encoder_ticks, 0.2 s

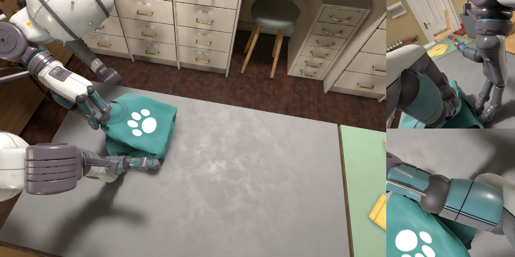R joints 109 49 -64 88 -73 98 -78, 748 -185 88, -44 80 -41, 19 -37 -91, 109, tips 154 1 39, 30 130 154, 6 130 155. L joints 143 4 -101 111 51 -104 128, 685 -198 151, 39 -3 -92, -86 -36 -35, 0, tips 16 -53 150, 29 -57 153, 6 -68 154. Torso joints 278. Base. Camera 1096 -282 694, -32 38 -87, 76 65 0
3292,2602,1316,3044,1216,3162,1158,109,154,1,39,30,130,154,6,130,155,3677,2095,897,3315,2629,868,3510,0,16,-53,150,29,-57,153,6,-68,154,278,0,0,2048

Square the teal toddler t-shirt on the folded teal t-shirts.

3294,2602,1319,3043,1223,3165,1160,109,154,1,39,30,130,154,6,130,155,3677,2095,897,3315,2629,868,3510,0,25,-77,139,29,-39,144,6,-59,149,278,0,0,2048
